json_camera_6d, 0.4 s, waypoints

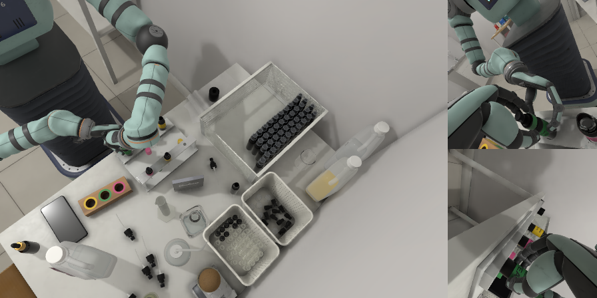R -312 -2 928, 63 77 8, 72 -62 32, 18, tips 13 21 105, 20 53 105, 6 52 105. L -307 -10 883, -6 34 94, 99 15 1, 30, tips 13 -18 104, 20 -60 105, 5 -61 105. Base. Camera 928, 9 -38 -92
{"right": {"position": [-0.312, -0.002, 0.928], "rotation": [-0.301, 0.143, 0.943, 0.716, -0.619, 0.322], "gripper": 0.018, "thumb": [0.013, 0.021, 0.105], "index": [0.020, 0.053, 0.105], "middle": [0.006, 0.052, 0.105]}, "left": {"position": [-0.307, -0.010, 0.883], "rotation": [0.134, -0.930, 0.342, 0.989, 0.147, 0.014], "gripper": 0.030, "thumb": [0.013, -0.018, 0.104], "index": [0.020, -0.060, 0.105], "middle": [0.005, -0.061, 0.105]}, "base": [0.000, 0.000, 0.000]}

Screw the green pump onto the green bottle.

{"right": {"position": [-0.312, -0.002, 0.928], "rotation": [-0.302, 0.144, 0.943, 0.716, -0.618, 0.324], "gripper": 0.003, "thumb": [0.014, 0.034, 0.102], "index": [0.019, 0.047, 0.104], "middle": [0.005, 0.047, 0.104]}, "left": {"position": [-0.307, -0.011, 0.884], "rotation": [-0.640, -0.736, 0.221, 0.766, -0.586, 0.264], "gripper": 0.030, "thumb": [0.013, -0.018, 0.104], "index": [0.020, -0.060, 0.105], "middle": [0.005, -0.060, 0.105]}, "base": [0.000, 0.000, 0.000]}
